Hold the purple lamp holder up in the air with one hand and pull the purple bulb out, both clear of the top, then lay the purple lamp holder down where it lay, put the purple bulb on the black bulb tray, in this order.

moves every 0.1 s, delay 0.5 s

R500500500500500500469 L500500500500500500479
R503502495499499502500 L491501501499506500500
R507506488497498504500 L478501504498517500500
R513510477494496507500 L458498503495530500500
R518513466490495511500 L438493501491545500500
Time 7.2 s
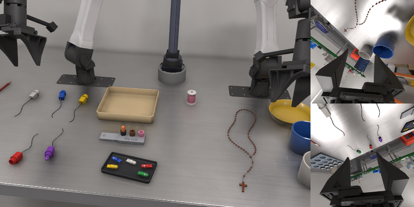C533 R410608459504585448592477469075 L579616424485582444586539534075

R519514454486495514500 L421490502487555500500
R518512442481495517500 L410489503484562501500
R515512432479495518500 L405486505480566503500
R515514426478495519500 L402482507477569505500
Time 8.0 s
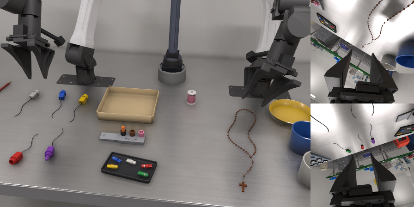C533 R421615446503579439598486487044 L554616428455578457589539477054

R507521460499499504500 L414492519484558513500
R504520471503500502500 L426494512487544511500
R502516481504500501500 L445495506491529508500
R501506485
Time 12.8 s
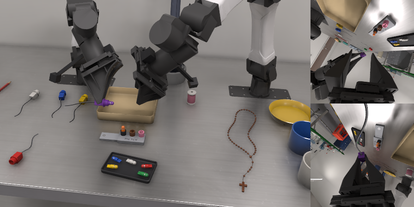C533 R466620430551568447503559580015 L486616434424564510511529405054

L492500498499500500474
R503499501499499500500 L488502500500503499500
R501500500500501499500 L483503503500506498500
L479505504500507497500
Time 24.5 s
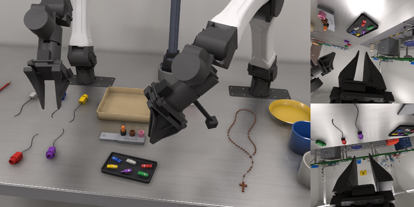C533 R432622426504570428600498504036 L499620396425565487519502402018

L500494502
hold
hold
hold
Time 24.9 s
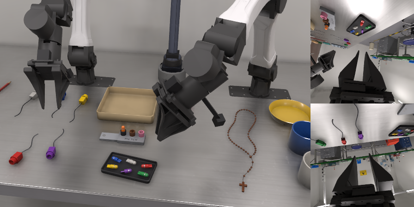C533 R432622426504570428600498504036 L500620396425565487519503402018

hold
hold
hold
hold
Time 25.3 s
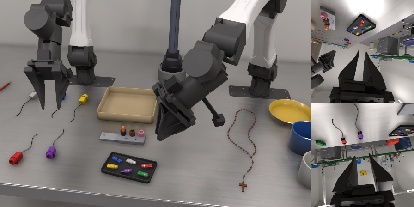C533 R432622426504570428600498504036 L500620396425565487519503402018

hold
hold
hold
hold
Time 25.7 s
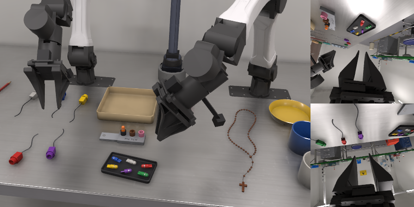C533 R432622426504570428600498504036 L500620396425565487519503402018

done
